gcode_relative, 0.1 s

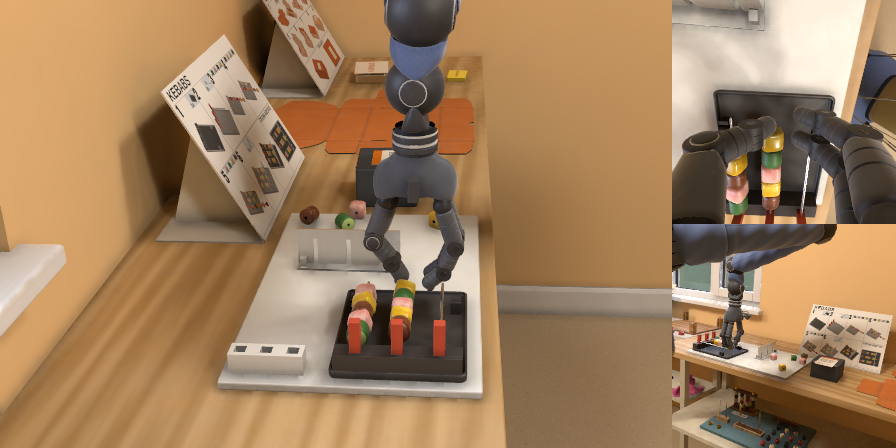R 560 107 71, 0 1 -100, -95 -30 0, 18, tips 0 -21 175, 15 20 177, -15 20 177. Base. Camera 147 1182 651, 41 -82 -40, -90 -43 -4

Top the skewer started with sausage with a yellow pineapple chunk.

G91 G1 X-0.9 Y3.2 Z0.1 A0.0 B0.0 C0.0 S22.4
